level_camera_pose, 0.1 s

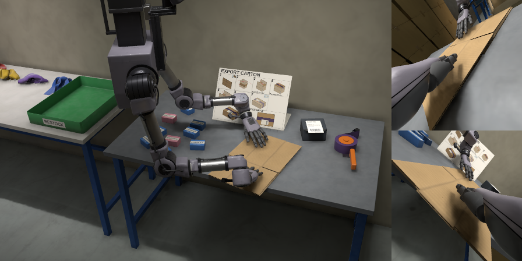R 150 1277 1499, 7 98 20, 33 -21 92, 30, tips 55 104 74, 30 143 97, 5 154 102, -20 142 102, -44 120 88. L 213 1277 1855, 7 98 -20, -34 21 92, 30, tips 55 -104 74, 30 -143 97, 5 -154 101, -20 -142 102, -44 -122 85. Base. Camera 2043, -4 54 84, 100 7 0
R537819625507598520533479592030t500500500i500500500m500500500r500500500l500500500 L553819714507598480466521592030t500500500i500500500m500500500r500500500l500500500 B500500500

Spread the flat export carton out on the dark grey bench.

R538823624507598520533479592029i500499500r500504496l499502497 L552823714r500497496
